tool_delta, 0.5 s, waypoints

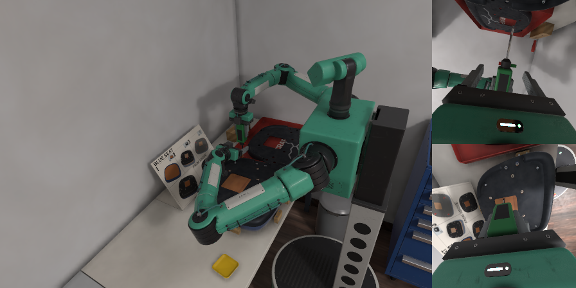R 54 798 1252, -1 100 2, 84 2 -54, 42. L 27 838 1199, 52 26 81, -84 0 54, 90. Base. Camera 1877, -5 56 83, 100 10 0

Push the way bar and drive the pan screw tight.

R501499499500500500490 L497503555 B500500500
